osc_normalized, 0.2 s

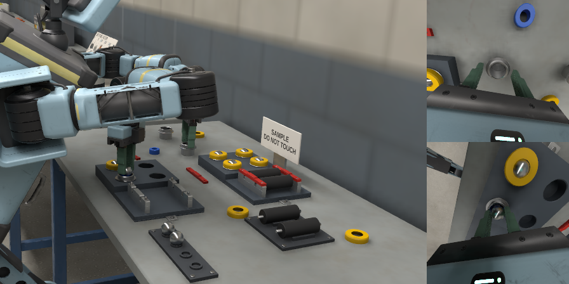R 302 -28 61, 0 -1 -100, 67 74 -1, 29. L 549 248 45, -1 0 -100, -1 100 0, 61. Base. Camera 53 -1455 564, 31 91 -28, 95 -31 6

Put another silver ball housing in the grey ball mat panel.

[-0.003, -0.002, -0.008, 0.006, 0.003, -0.001, 0.99, 0.000, 0.000, -0.019, 0.000, 0.000, 0.000, -0.13, 0.000, 0.000, 0.000]
